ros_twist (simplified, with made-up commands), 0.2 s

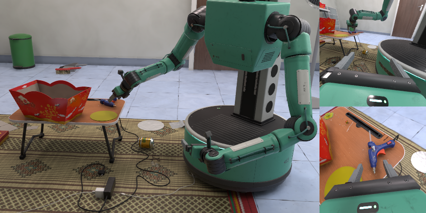R 364 -619 324, 11 -70 -70, -99 -16 0, 63. L 396 53 311, -46 -89 -7, -88 46 -10, 110. Camera 1391 914 968, -63 -69 -35, -75 67 1

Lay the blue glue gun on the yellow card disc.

right_twist: {linear: {x: 0.010, y: -0.054, z: -0.109}, angular: {x: 0.00, y: 0.00, z: -0.03}}
right_gripper: {position: 0.063}
left_twist: {linear: {x: 0.000, y: 0.000, z: 0.000}, angular: {x: 0.00, y: 0.00, z: 0.00}}
left_gripper: {position: 0.110}
